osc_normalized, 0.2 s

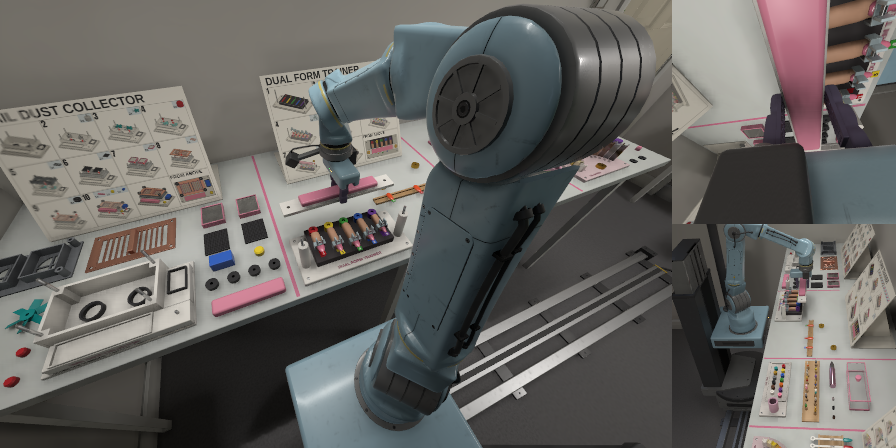R 434 -20 123, 0 0 -100, -100 -1 0, 39. Base. Camera 13 154 502, 61 -25 -75, -38 -92 0

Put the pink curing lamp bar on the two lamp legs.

[-0.283, -0.007, 0.087, 0.004, 0.002, -0.014, 0.18, 0.000, 0.000, 0.000]
